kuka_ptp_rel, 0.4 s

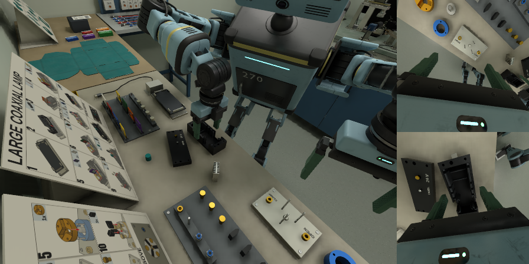R joints 144 22 -108 103 -72 77 6, 482 -69 896, 0 0 -100, -94 35 0, 76. L joints 144 32 -92 64 102 -106 33, 617 273 1048, 0 0 -100, 0 -100 0, 110. Torso joints 323. Base. Camera 912 133 1349, -63 -34 -70, -52 85 6

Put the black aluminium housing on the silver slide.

R: PTP_REL {A1 -1.53, A2 -0.15, A3 -0.92, A4 0.30, A5 -1.73, A6 -1.38, A7 0.55}
